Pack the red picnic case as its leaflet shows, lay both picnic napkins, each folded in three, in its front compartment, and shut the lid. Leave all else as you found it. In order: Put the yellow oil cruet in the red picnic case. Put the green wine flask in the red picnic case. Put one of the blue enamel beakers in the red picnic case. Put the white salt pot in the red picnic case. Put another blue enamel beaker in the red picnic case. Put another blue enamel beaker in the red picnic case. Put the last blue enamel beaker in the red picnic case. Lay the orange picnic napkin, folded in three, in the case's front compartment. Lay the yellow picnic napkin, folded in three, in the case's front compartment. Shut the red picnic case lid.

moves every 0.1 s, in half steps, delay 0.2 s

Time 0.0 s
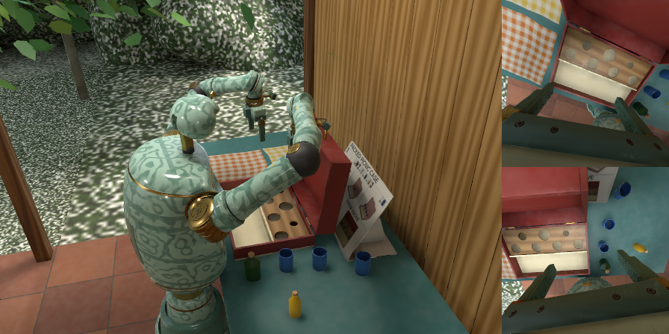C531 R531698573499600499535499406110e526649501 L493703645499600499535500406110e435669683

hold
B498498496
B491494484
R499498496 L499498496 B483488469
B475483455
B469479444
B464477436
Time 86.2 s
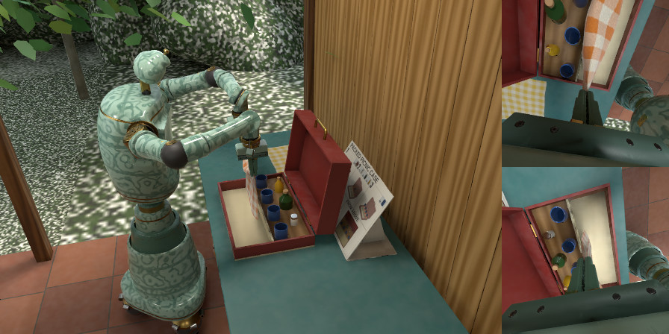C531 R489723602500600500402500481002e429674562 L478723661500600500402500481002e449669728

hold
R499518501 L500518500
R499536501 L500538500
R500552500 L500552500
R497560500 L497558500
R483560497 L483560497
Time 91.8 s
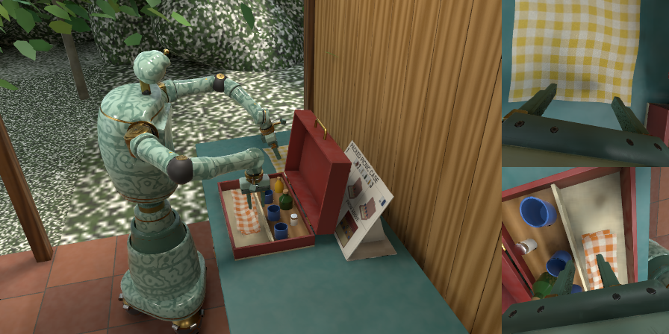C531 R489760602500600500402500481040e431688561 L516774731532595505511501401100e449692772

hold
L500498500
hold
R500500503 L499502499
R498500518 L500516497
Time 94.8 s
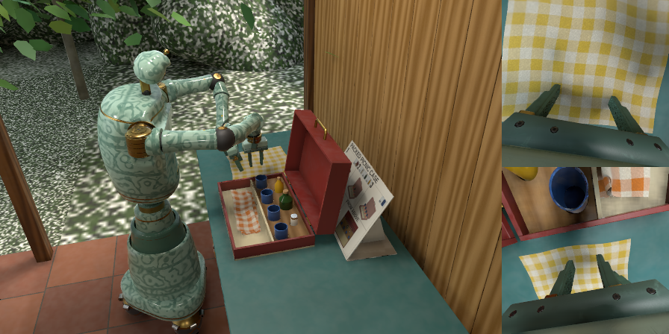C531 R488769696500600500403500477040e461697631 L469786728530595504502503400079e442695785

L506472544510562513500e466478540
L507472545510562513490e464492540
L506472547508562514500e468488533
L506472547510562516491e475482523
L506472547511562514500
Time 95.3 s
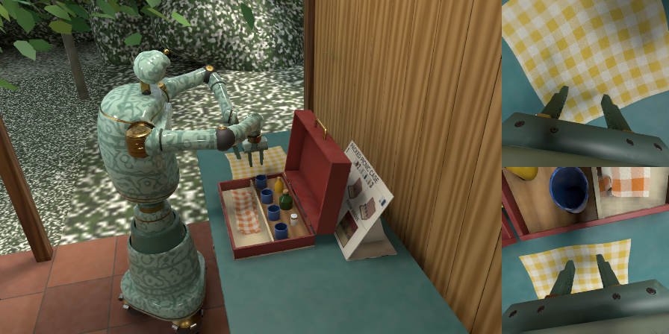C531 R488768696500600500403500477040e461697631 L471778741518598496446507416060e432690798

L506472547510562513492
L506474547510560513500
L506474544508554512497
L505480534507542510500
L504488521506528506500
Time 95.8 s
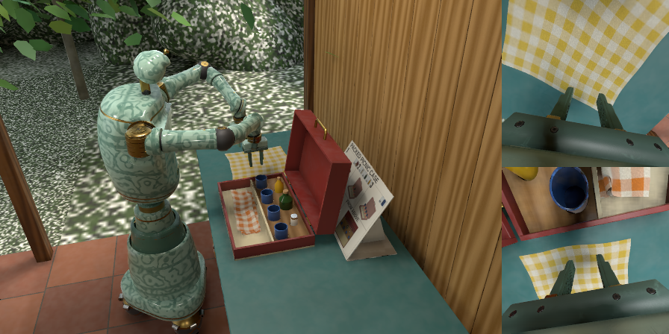C531 R488768696500600500403500477040e461697631 L473771753504600498408503460040e426686803

L501494510503514503500
hold
hold
hold
R494512503 L496512501500502500500
R488530508500504500500 L493528504500506500500
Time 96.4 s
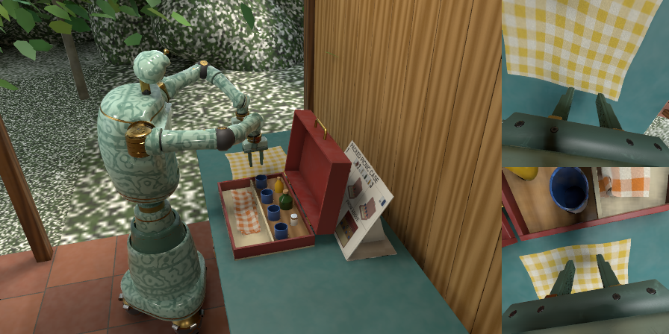C531 R488768696500600500403500477040e461697631 L474769758500600500403500477040e425685804

R481552512500508500500 L491552508500508500500
R477566516500512500500 L488568511501510499500
R480564514500510500500 L490564507501508499500
R486554508 L493552504499506499500
R494538503501502499500 L496536501
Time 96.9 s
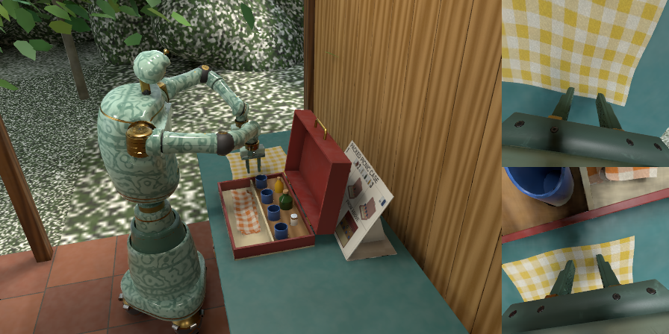C531 R484781699500600500401500484040e459704634 L472781759500600500401500484040e425691804

R497528500501500499492 L497526500500500500492e506508494
R499514499 L500512500
R500506500500498500492 L499506501500498500490
hold
R503504500500498500490 L501506501500498500490
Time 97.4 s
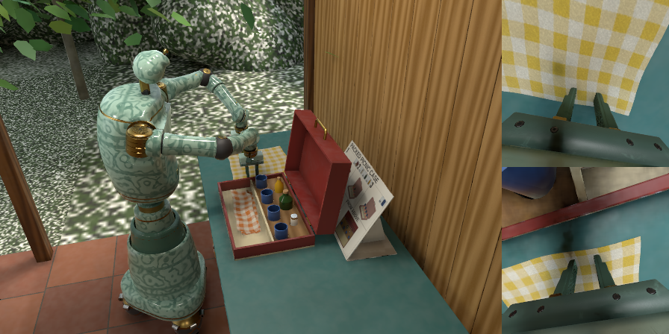C531 R483788700500600500401500485032e458710636 L471788760500600500401500485032e427695803

R503504500500496500500 L501506501500496500490
R501504499499496499493 L501506501501496499494
hold
R501504499501498499495 L500504500500498500495
hold
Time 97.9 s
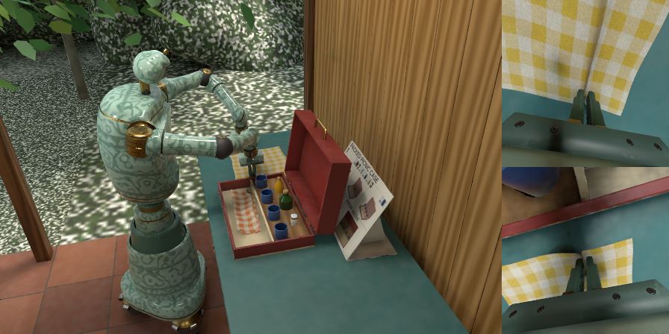C531 R483788700500600499402500482006e458710636 L471788760500600500402500483006e427695803

R500504500500498500500 L500504500500496500500
hold
R501504499500498500500
hold
R501502499 L500502500
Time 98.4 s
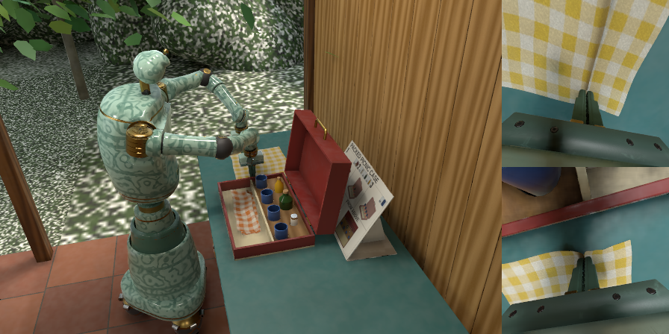C531 R483788700500600500402500481002e458710636 L471788760500600500402500481002e427695803

R500492500 L500492500
R500480500 L500480500
R499470499 L500472500
R499470499 L497472500
R499482499 L497482500
hold
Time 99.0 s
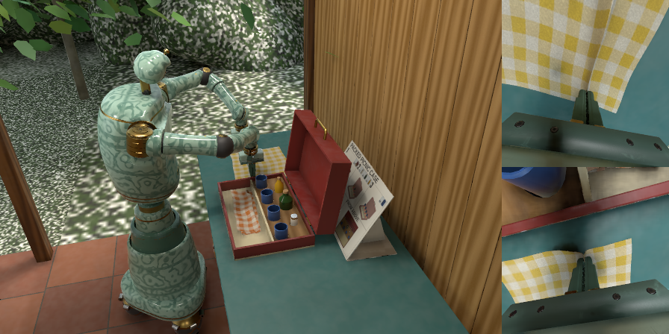C531 R483785700500600500402500481002e459707635 L471785760500600500402500481002e426693803

hold
hold
hold
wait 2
R496480498 L496478498
R490456498 L492454497
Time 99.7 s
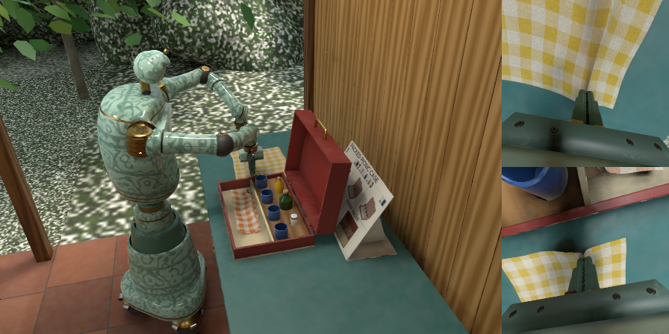C531 R483783700500600500402500481002e459706635 L471783760500600500402500480002e425692804

R483426497 L486426497
R479406495 L480406497
R477394497 L478394494e473448515
R477392497 L478390494e474444511
R476392495e500460494 L478390494e472448508
